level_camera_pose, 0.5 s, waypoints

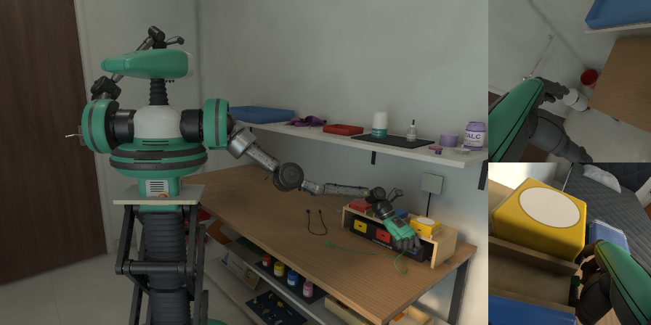R 575 600 1006, 23 97 7, 43 -3 -90, 2, tips 10 35 106, 20 58 109, 6 45 62, -11 43 56, -22 42 51. L -365 10 1588, 0 100 0, -2 0 -100, 96, tips 15 12 123, 21 -106 124, 4 -106 125, -13 -107 122, -28 -104 102. Base. Camera 636, 0 26 97, 100 1 0
R644650502523597507543497410002t500500500i500500500m500500500r500500500l500500500 L409502647500600500498500400096t500500500i500500500m500500500r500500500l500500500 B500500500

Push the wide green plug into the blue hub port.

R642650500522597510549498413000t507509495i500489494l500499500 L409503647500600500498500400096 B500500501
